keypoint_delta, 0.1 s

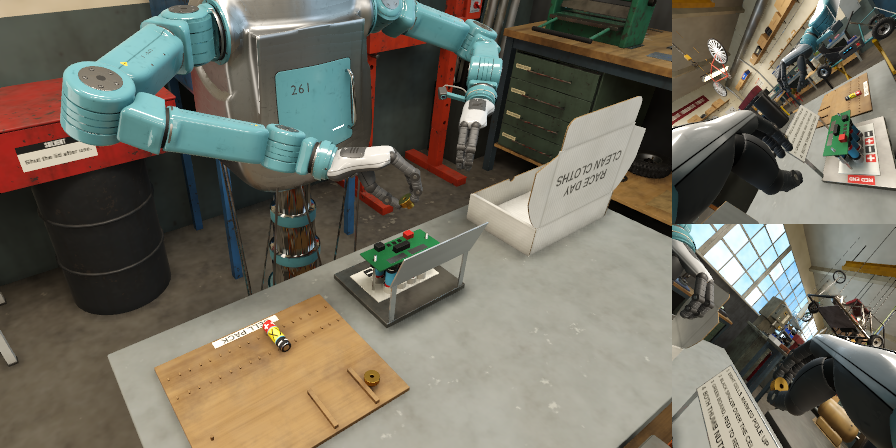R 119 434 733, 65 75 -11, 73 -66 -18, 17, tips 16 30 124, 24 60 125, 6 63 125. L 269 473 939, -10 92 -37, 23 39 89, 30, tips 15 -24 124, 24 -69 125, 6 -69 125. Base. Camera 1557, 0 55 83, 100 0 0

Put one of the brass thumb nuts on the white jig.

R541500559493500493473522495t501518494i499493497m499491496 L500500500499498496501502504t500500499i500500500m500500500 B500500500
